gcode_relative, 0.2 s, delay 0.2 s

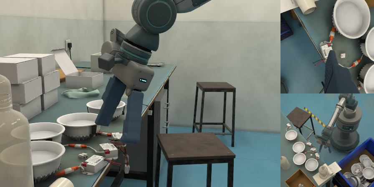R 670 -304 123, 31 -25 -92, -3 -97 26, 90. Camera 967 272 325, -55 -81 -21, -83 56 1

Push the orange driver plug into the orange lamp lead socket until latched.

M2
